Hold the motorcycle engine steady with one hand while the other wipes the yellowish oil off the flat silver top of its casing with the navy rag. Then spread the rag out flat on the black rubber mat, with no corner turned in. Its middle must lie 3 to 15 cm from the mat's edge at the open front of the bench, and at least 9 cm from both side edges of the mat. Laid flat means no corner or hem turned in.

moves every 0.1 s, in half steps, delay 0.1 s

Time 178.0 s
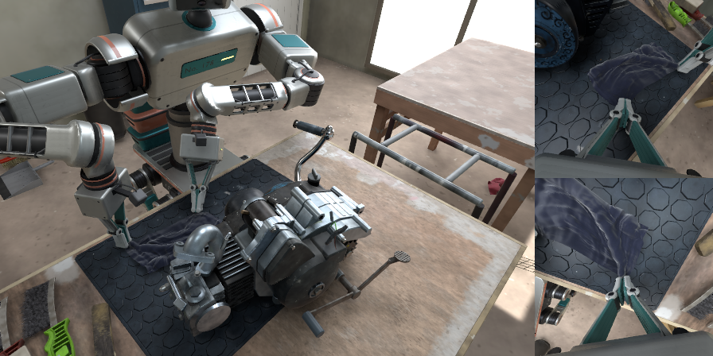C540 R421658378500600500481500402001e341602402 L459658406493580441401500512000e531617494

hold
hold
L501496498500500500516
L501492498
L502488494
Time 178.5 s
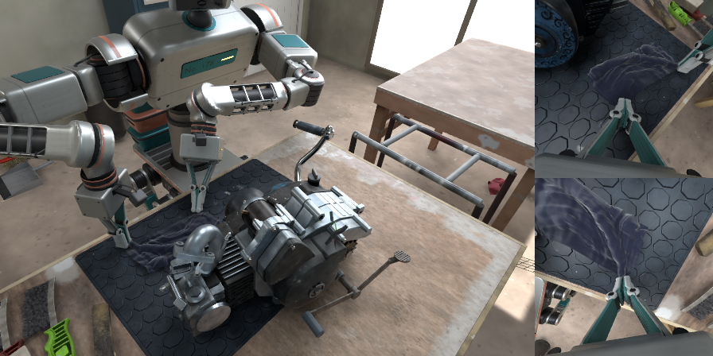C540 R421658377500600501481501402001e341602402 L459658406493580441401500512000e531616494

L504492493e498508501
L502502492
L502514494
hold
L501506498
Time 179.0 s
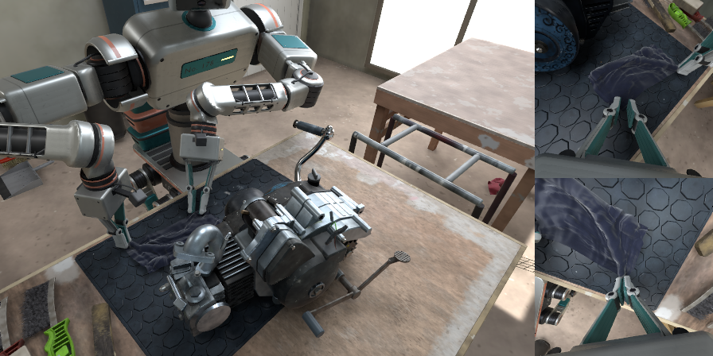C540 R421658377500600501481500402001e341602402 L459657405493580441401500512016e530618494

hold
hold
hold
hold
L501508496
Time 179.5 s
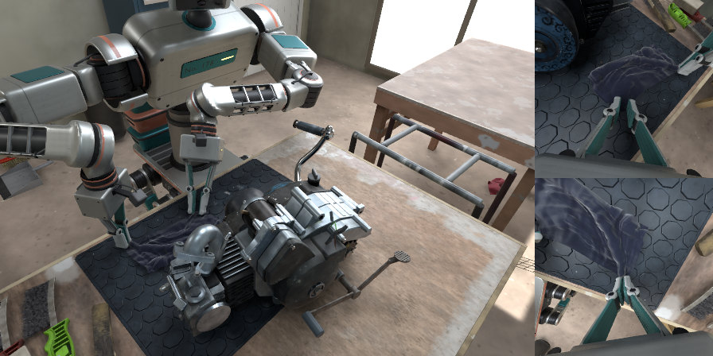C540 R421658377500600501481500402001e341602402 L459657405493580441401500512016e530618494

hold
L501508496502502501492
L501508498502502501492
L501508496500500500492
L501506498500500500494
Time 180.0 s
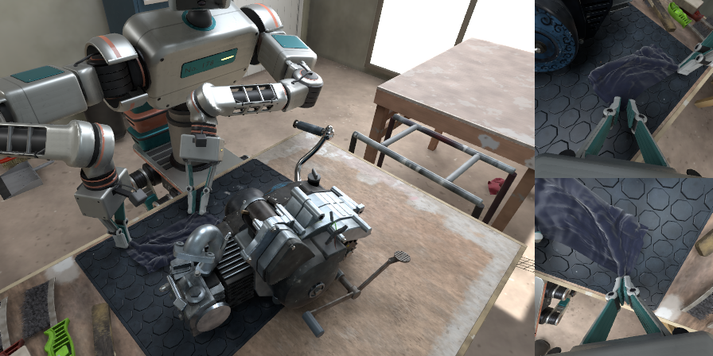C540 R421658377500600501481500402001e341602402 L459658405493580441401500513012e530618494

L499506498
hold
L499506498499500502495
hold
Le498514501
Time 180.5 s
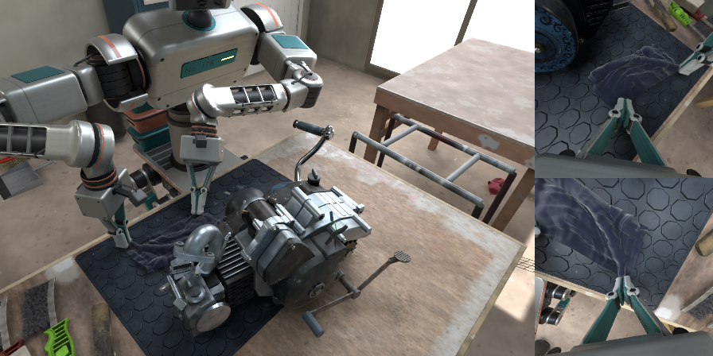C540 R421658377500600501481500402001e341602402 L459658405493580441401500512000e530618494

L499508498
hold
hold
hold
hold
